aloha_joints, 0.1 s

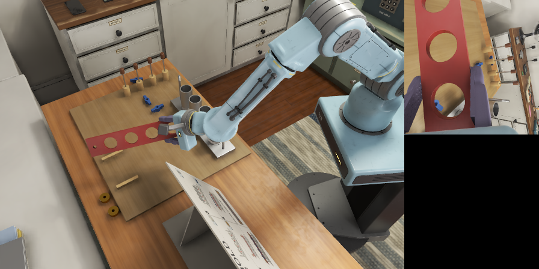R joints -27 45 -13 100 -118 49 -120, 713 69 1035, 77 -51 -39, 15 -45 88, 56. Torso joints 580. Camera 640 693 1703, -4 -64 -76, -100 7 -2
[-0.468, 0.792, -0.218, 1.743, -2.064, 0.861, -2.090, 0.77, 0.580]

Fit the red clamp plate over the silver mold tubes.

[-0.466, 0.774, -0.201, 1.769, -2.006, 0.912, -2.004, 0.65, 0.580]
